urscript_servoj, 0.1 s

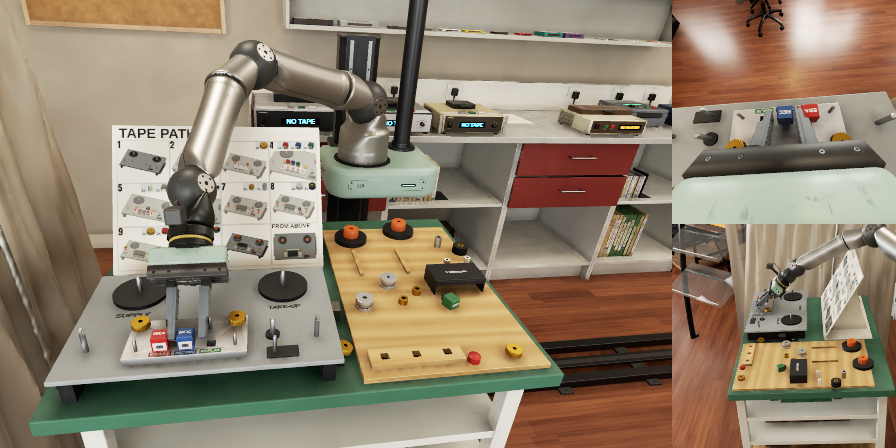R joints 60 69 44 69 -9 16 -46, 722 -401 79, 75 0 -66, 0 -100 0, 30. Torso joints 577. Base. Camera 1234 -292 509, -88 17 -45, 16 99 5
servoj([1.0553, 1.1960, 0.7645, 1.1968, -0.1606, 0.2766, -0.8032])
rq_move(185)
set_torso([0.577])
set_base([0.000, 0.000, 0.0000])

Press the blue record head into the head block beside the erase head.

servoj([1.0632, 1.1985, 0.7720, 1.2030, -0.1632, 0.2665, -0.8114])
rq_move(201)
set_base([0.000, 0.000, -0.0001])
